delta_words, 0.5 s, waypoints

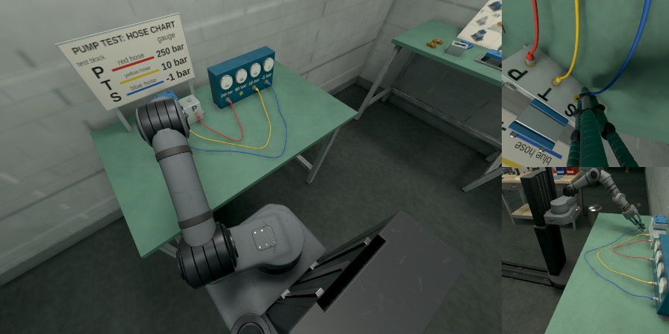R -353 663 649, -35 72 59, 36 69 -63, 15. Base. Camera 1518, 0 83 56, 100 0 0

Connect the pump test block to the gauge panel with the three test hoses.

R left 6 up 2 away 7 close 15 B500500500
